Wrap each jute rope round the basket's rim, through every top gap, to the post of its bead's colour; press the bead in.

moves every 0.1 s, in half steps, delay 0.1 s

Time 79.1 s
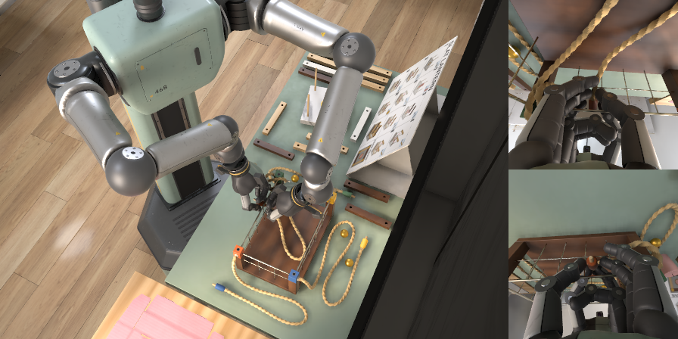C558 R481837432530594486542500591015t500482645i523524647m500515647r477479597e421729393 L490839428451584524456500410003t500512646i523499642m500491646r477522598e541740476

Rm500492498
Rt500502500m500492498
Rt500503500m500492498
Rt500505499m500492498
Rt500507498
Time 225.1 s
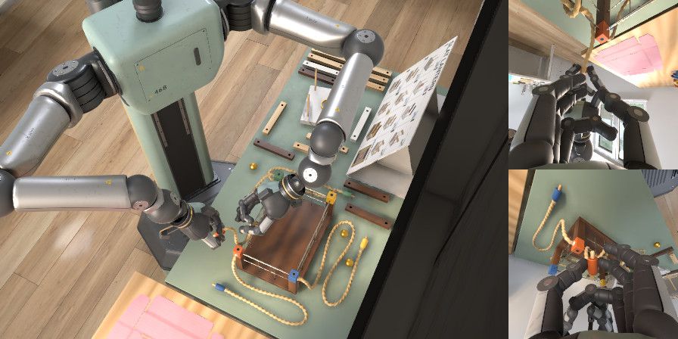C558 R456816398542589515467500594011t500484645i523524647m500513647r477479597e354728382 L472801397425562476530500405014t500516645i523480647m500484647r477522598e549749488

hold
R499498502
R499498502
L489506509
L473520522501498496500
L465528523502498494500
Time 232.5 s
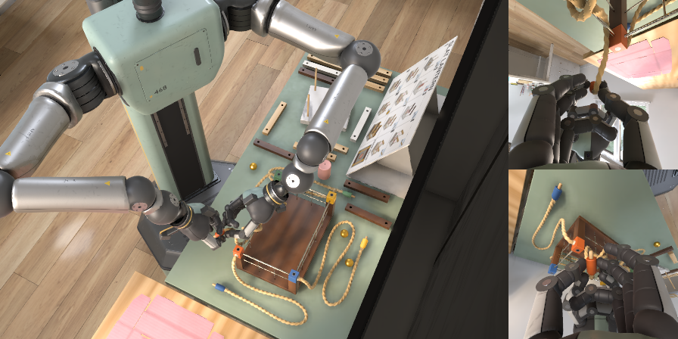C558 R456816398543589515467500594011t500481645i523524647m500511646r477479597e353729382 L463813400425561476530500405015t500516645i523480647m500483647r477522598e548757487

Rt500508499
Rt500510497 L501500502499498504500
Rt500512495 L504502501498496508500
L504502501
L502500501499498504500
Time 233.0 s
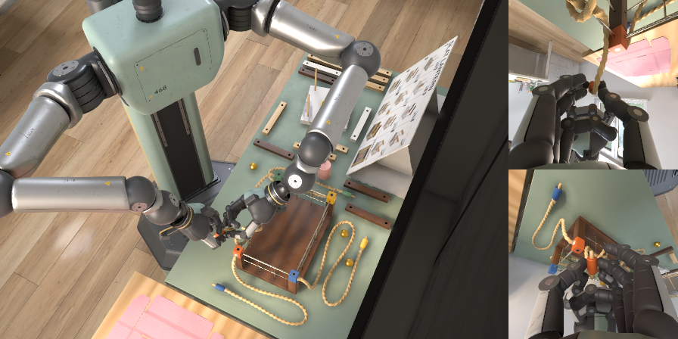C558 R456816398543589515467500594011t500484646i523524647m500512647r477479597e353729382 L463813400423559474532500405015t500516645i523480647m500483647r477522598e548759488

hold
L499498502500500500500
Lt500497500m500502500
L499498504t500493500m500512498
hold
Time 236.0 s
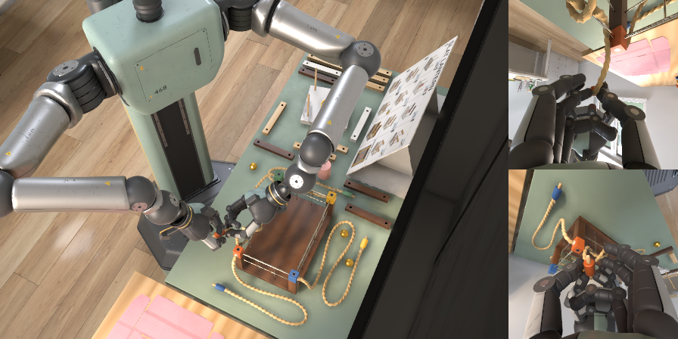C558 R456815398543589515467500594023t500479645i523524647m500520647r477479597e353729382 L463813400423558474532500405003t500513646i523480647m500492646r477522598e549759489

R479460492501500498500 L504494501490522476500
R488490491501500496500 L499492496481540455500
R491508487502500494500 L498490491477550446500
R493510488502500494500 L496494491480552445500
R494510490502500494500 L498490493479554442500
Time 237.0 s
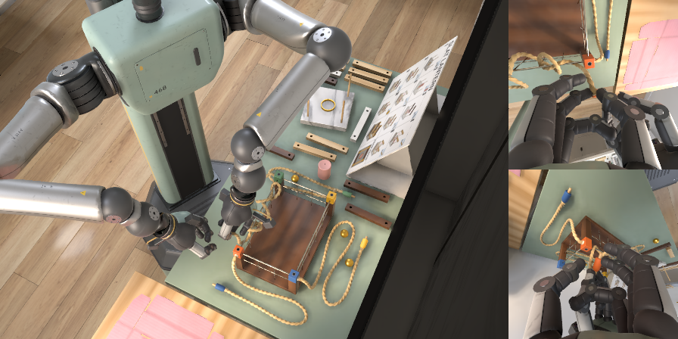C558 R450812392551584518467500594023t500479645i523524647m500519647r477479597e341732385 L465812397480597488442478422003t500513646i523480647m500492646r477522598e525723464

R495508488502500494500 L499506502476552444500
R494508490502502494500 L499506502477548448500
L499504502486530467500
L501500502495510488500
hold
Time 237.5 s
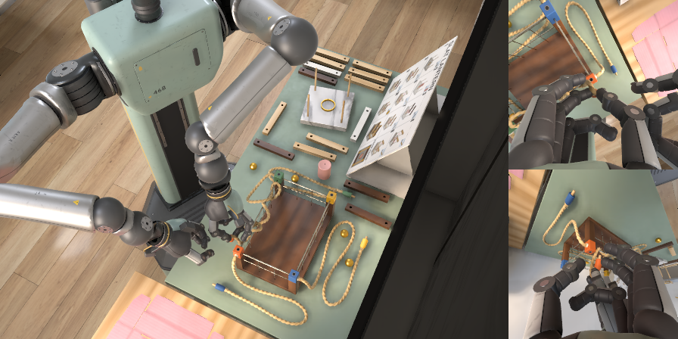C558 R449814389554582518468500595023t500479645i523524647m500519647r477479597e338736386 L465814396513595473412498453003t500513646i523480647m500492646r477522598e506710459

R503500503
hold
R498498501 L497498503
L498500501497500497500
L504508495487500486500
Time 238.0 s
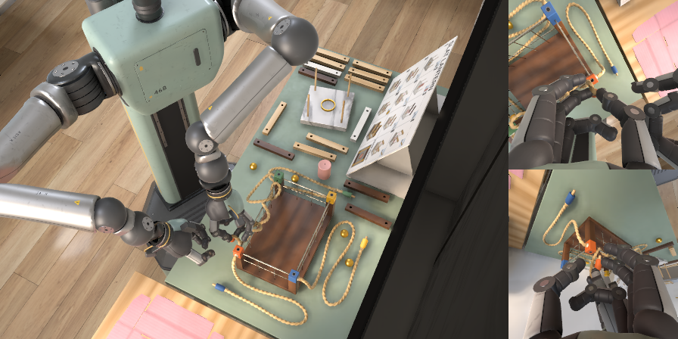C558 R449814389554582518468500595023t500479645i523524647m500519647r477479597e338736386 L466814396513595472412498453003t500513646i523480647m500492646r477522598e506710459

L508514492479500478500
L508516492481500480500
L505514497487500486500
L504514501
L501514502
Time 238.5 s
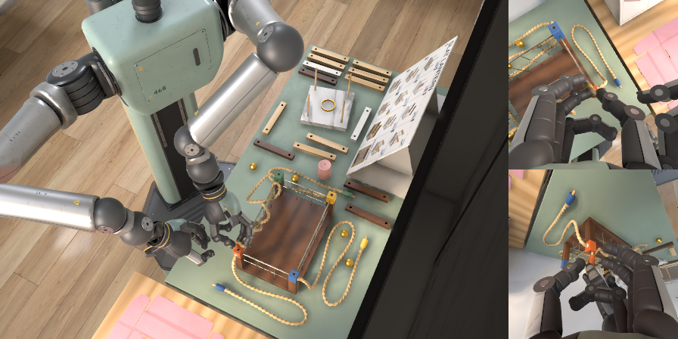C558 R449814389554582518468500595023t500479645i523524647m500519647r477479597e338736386 L467818393526588460412505453003t500513646i523480647m500492646r477522598e499711455

hold
L501506504500500500500t500494498m500506497
Lt500491497m500509495
Lt500489496m500512494
L501502504t500487496m500516492
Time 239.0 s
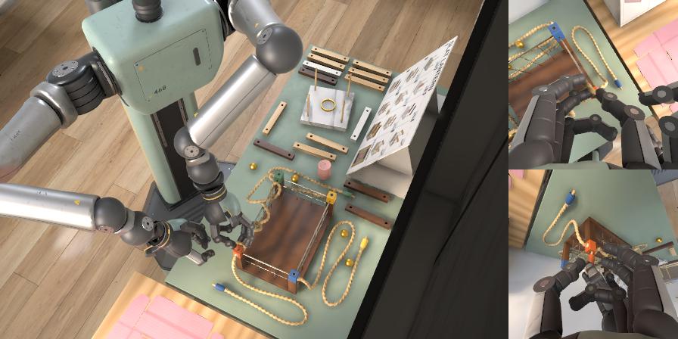C558 R449814389554582518468500595023t500479645i523524647m500519647r477479597e338736386 L468818393527587459412505453003t500511645i523480647m500491645r477522598e498711455

L500490506t500487495m500518492
L497480510t500486495
L493478517t500499499m500506498
L489482524m500511497
L493490519m500515495
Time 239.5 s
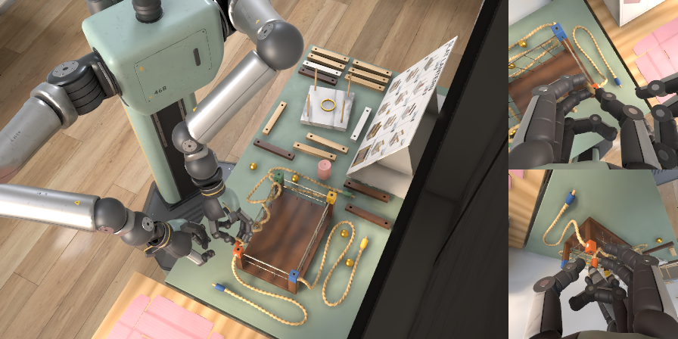C558 R449814389554582518468500595023t500479645i523524647m500519647r477479597e338736386 L467815395527587459412505453003t500511646i523480647m500491646r477522598e498709456

Lm500508497
Lm500504498
Lm500503498
hold
hold
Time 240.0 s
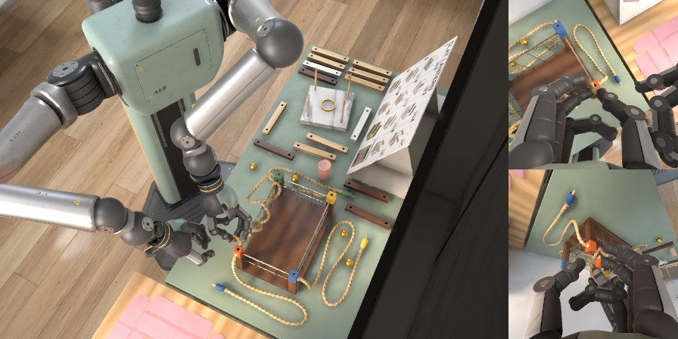C558 R449814389554582518468500595023t500479645i523524647m500519647r477479597e338736386 L466815397527588460412505453003t500513646i523480647m500492646r477522598e498708456

hold
hold
hold
hold
L501502496504518493500
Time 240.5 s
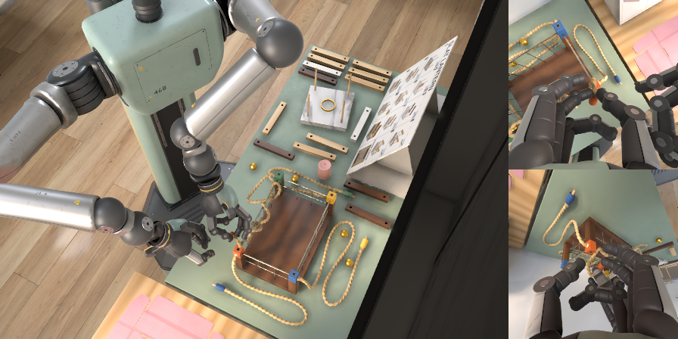C558 R449814389554582518468500595023t500479645i523524647m500519647r477479597e338736386 L466815397527588460412505453003t500513646i523480647m500492646r477522598e498708456

L503504490508534488500
L504506487511538484500
L506506487509538484500
L503508490505528489500
L504508495504518493500
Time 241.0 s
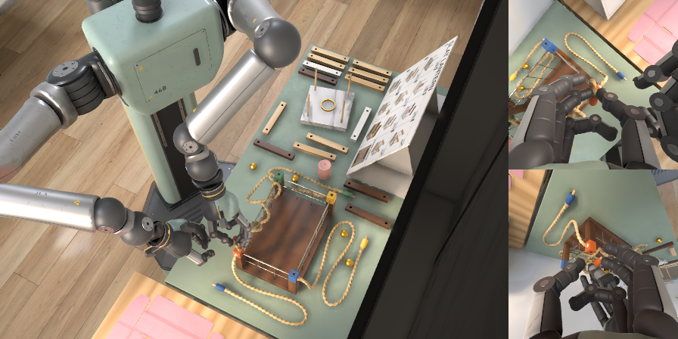C558 R449814389554582518468500595023t500479645i523524647m500519647r477479597e338736386 L467817393525587458403519483003t500513646i523480647m500492646r477522598e497708456

L502512501
L501514502
L501508502500500500500
hold
hold
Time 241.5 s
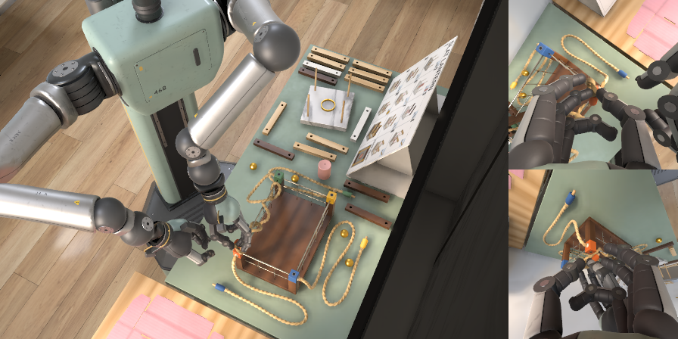C558 R449814389554582518468500595023t500479645i523524647m500519647r477479597e338736386 L467819392525588459403521487003t500513646i523480647m500492646r477522598e497710455

L499506504
L499516504
L499520502
L501518502e507522491
L501510502
Lm500506497
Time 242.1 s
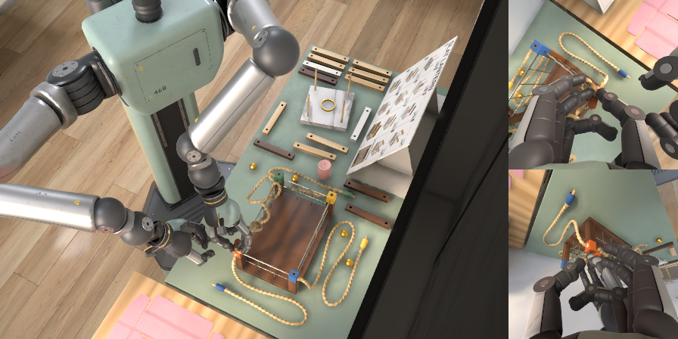C558 R449814389554582518468500595023t500479645i523524647m500519647r477479597e338735386 L467824393525588459403521487003t500513646i523480647m500492646r477522598e497713453

Lm500509495
L499498504m500511493
Lt500496499m500513493
L501506502t500493498m500515492
L501514502t500490497m500518491
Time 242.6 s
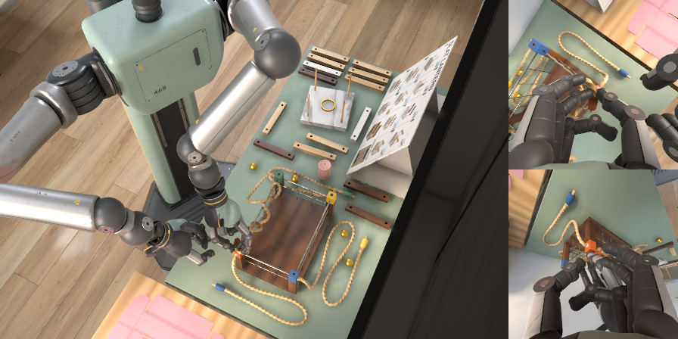C558 R449814389554582518468500595023t500479645i523524647m500519647r477479597e338735386 L467824392525588459403521487002t500513646i523480647m500493645r477522598e497713453

L501514504t500488496m500518490
L499508504t500485495
Lt500484494
Lt500483493
Lt500482492m500518491
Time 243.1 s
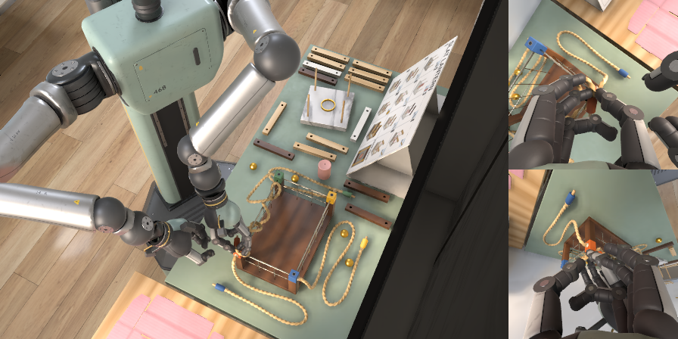C558 R449814389554582518468500595023t500479645i523524647m500519647r477479597e338735386 L467826392525587458403521487002t500511646i523480647m500491645r477522598e497715453

L503504503t500482491
L503500503
L503498503
Lt500499499m500507499
Lt500499498m500511497
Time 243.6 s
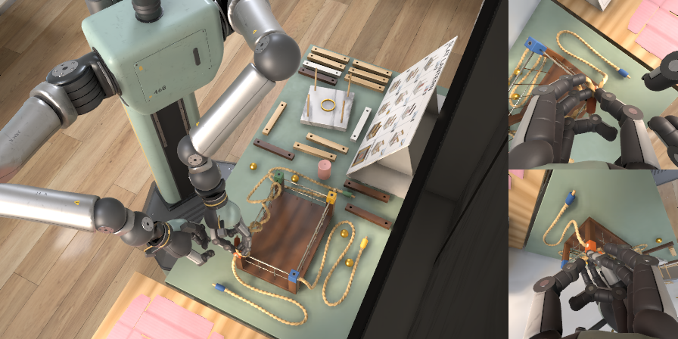C558 R449815389554582518468500595023t500479645i523524647m500519647r477479597e338735386 L467826392525588459403521487002t500510646i523480647m500491645r477522598e497715453

L501498504m500514496
Lt500495497m500515495
Lt500504498m500498498
Lt500506498m500491499
Lt500504500
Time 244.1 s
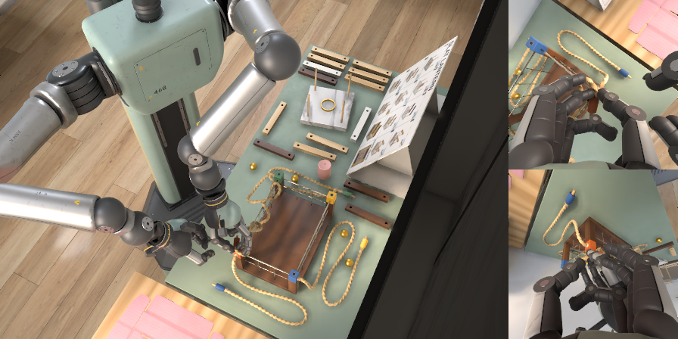C558 R449814389554582518468500595023t500479645i523524647m500519647r477479597e338735386 L467825393525588459403521487003t500515646i523480647m500494645r477522598e497714453

Lt500502501m500489501
Lt500500501m500494501
Lm500498501
hold
hold
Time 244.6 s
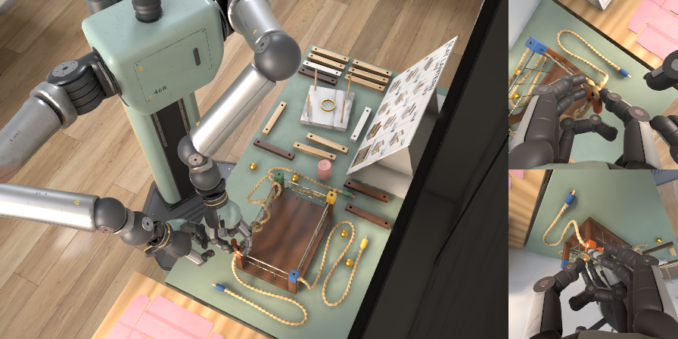C558 R449814389554582518468500595023t500479645i523524647m500519646r477479597e338735386 L467826393525588459403521487017t500518645i523480647m500483645r477522598e497715453

hold
hold
hold
L498478506
L495456511
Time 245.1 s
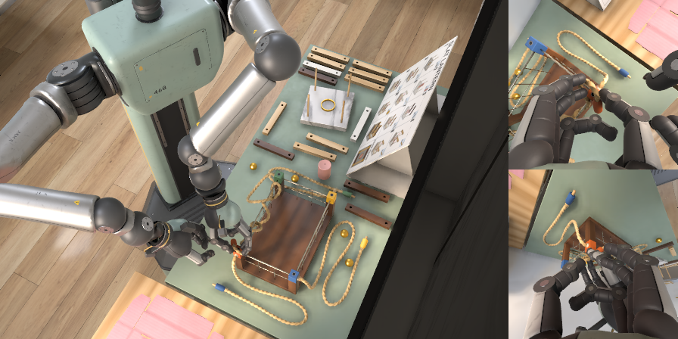C558 R449814389554582518468500595022t500479645i523524647m500519646r477479597e338735386 L467826392525588459403521487016t500517645i523480647m500484646r477522598e497715453

L494444513
L497446512503500503500m500500501
L503462503523500513500t500499500
L510476492545502525500
L514484487555502534500
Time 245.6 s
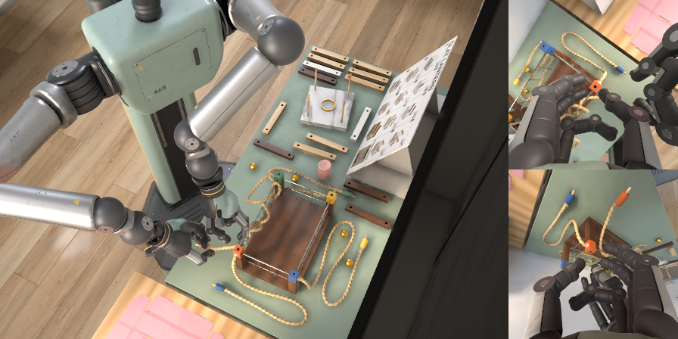C558 R449814389554582518468500595023t500479645i523524647m500519646r477479597e338735386 L466814395521591465402518488016t500517645i523480647m500484646r477522598e500708457

L514488487555502534500
L507492496535502522500
hold
hold
hold
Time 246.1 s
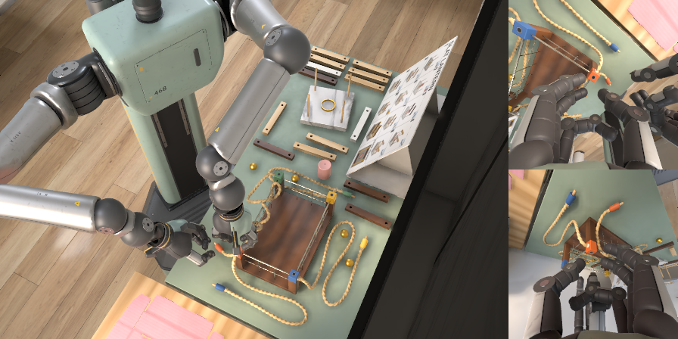C558 R449815389554582518468500595023t500479645i523524647m500519646r477479597e337735386 L468812392500600500400500493015t500516645i523480647m500484647r477522598e502712455

L501498502
hold
L501508502
L501524504
L500534506
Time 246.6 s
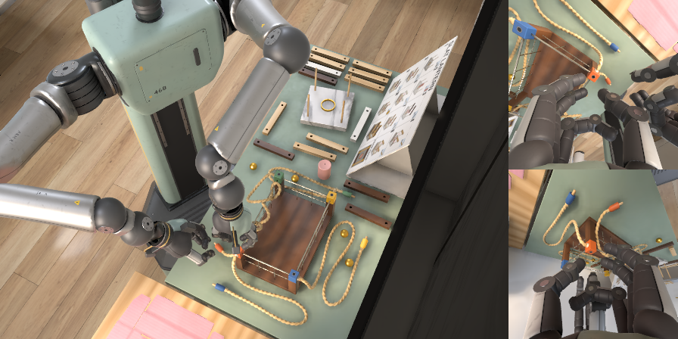C558 R449814389554582518468500595023t500479645i523524647m500519646r477479597e338735386 L468813393500600500400500493015t500516645i523480647m500484647r477522598e502714455

L498536506
L498528506
L501514504
hold
hold
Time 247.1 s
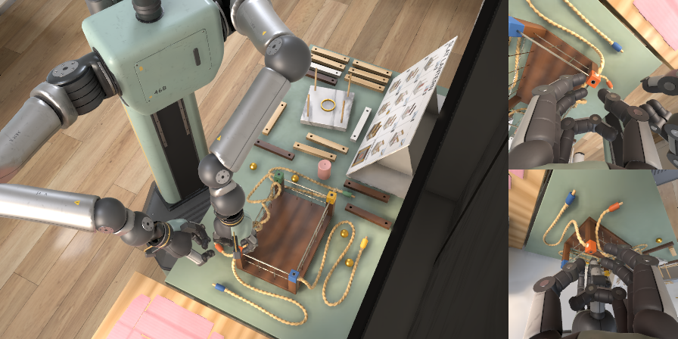C558 R449814389554582518468500595023t500479645i523524647m500519646r477479597e338735386 L468820393500600500400500493015t500516645i523480647m500484647r477522598e502717454

hold
Lt500494500m500512498
hold
hold
hold
hold
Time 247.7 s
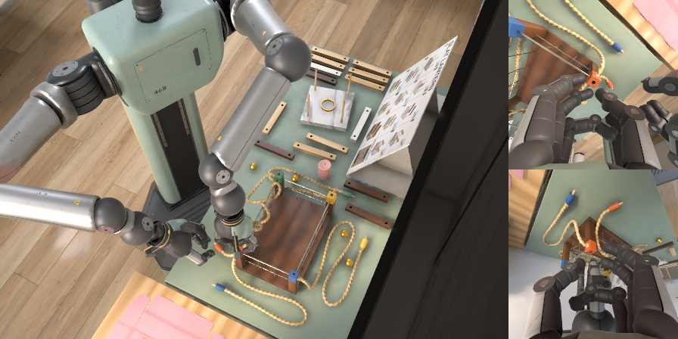C558 R449814389554582518468500595023t500479645i523524647m500519646r477479597e338735386 L468820393500600500400500493000t500511645i523480647m500494645r477522598e502717454

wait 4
L499506504
L499512504
L501516502
L501516502
hold
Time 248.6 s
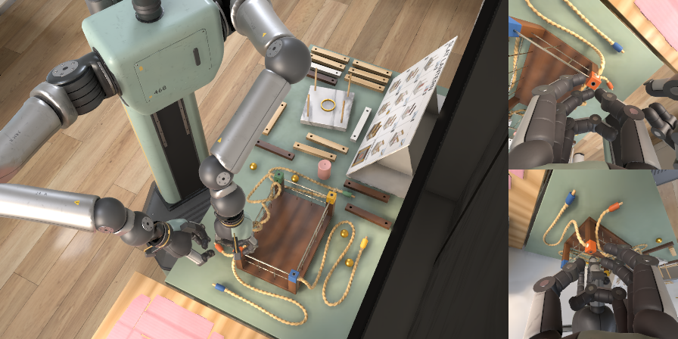C558 R449814389554582518468500595023t500479645i523524647m500519646r477479597e338735386 L468822393500600500400500493000t500511645i523480647m500495645r477522598e502719453

hold
hold
hold
L501508502
L501518502
L501514504
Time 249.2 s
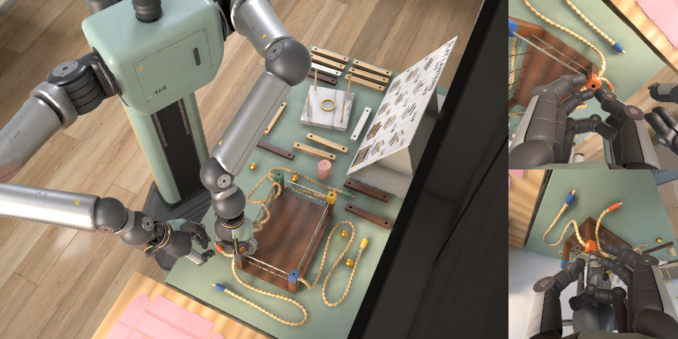C558 R449814389554582518468500595023t500479645i523524647m500519646r477479597e338735386 L468825393500600500400500493000t500511645i523480647m500495645r477522598e502721452

hold
hold
L499494502t500499500
L499490502
hold
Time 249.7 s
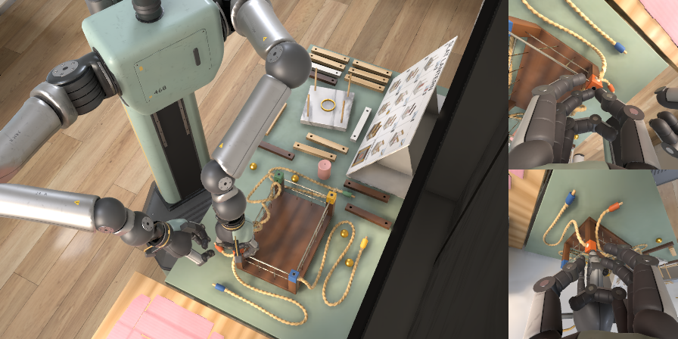C558 R449814389554582518468500595023t500479645i523524647m500519646r477479597e338735386 L468826393500600500400500493000t500511645i523480647m500495645r477522598e502721452

hold
hold
L501506502
L501512502
L501516504
L501518504
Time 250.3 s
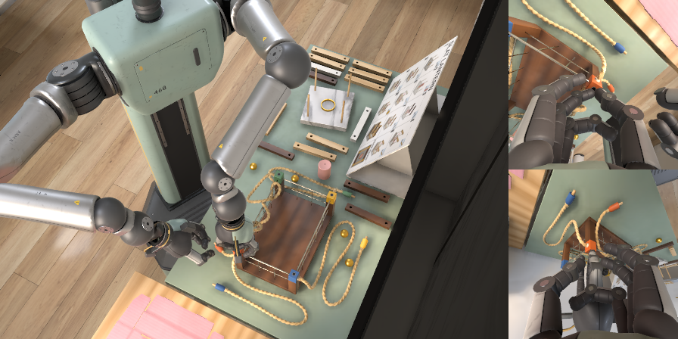C558 R449814389554582518468500595023t500479645i523524647m500519646r477479597e338735386 L468826393500600500400500493000t500510645i523480647m500494645r477522598e502721452

L503526505
L503530503
L505530504t500504503
Lt500506504
Lt500508505
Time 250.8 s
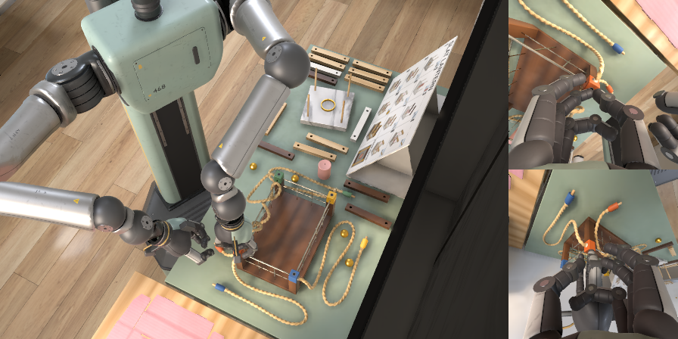C558 R449814389554582518468500595023t500479645i523524647m500519646r477479597e338735386 L467827393499600499400499493000t500507643i523480647m500493645r477522598e502722452

Lt500510506
L507528504t500512507
L507520504t500513508
L505510505t500514507
L503502505
L501494504t500511503m500502499
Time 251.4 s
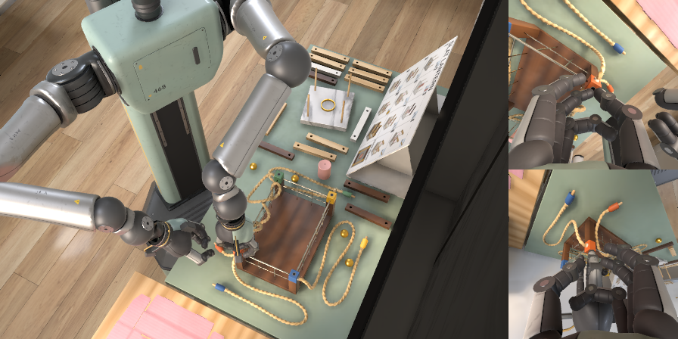C558 R449815389554582518468500595023t500479645i523524647m500519646r477479597e338736386 L468826393499600500400499493000t500511647i523480647m500494645r477522598e503721452

L496494505t500507500
Lt500500497
Lt500494496
Lt500493497
Lt500494498
